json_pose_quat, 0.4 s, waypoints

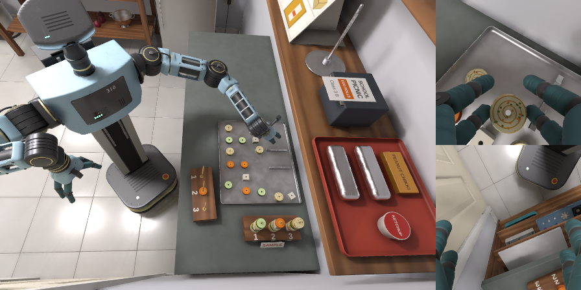R 302 -219 273, 0 0 -100, -39 92 0, 112, tips 19 -66 131, 19 66 131, -19 66 131, -19 -66 131. L 564 558 96, 9 64 -76, 99 -13 1, 28, tips 19 22 130, 19 -22 131, -19 -26 131, -19 26 131. Base. Camera 765 -105 1027, -31 38 -87, 68 73 8
{"right": {"position": [0.302, -0.219, 0.273], "rotation": [0.002, 0.199, -0.980, -0.001], "gripper": 0.112, "thumb": [0.019, -0.066, 0.131], "index": [0.019, 0.066, 0.131], "middle": [-0.019, 0.066, 0.131], "ring": [-0.019, -0.066, 0.131]}, "left": {"position": [0.564, 0.558, 0.096], "rotation": [0.224, -0.706, -0.619, -0.261], "gripper": 0.028, "thumb": [0.019, 0.022, 0.130], "index": [0.019, -0.022, 0.131], "middle": [-0.019, -0.026, 0.131], "ring": [-0.019, 0.026, 0.131]}, "base": [0.000, 0.000, 0.000]}

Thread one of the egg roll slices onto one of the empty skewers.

{"left": {"position": [0.539, 0.459, 0.142], "rotation": [0.192, -0.779, -0.525, -0.284], "thumb": [0.019, 0.023, 0.130], "index": [0.019, -0.022, 0.130], "middle": [-0.019, -0.021, 0.131], "ring": [-0.019, 0.022, 0.130]}}
